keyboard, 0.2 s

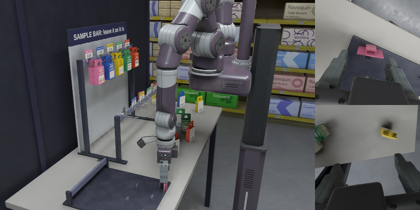R 239 401 1650, 0 100 0, 36 0 93, 94. L 33 610 912, 0 100 1, -11 1 -99, 69. Base. Camera 1480, 0 35 94, 100 -1 0

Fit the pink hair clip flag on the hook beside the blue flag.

L> f3 s1
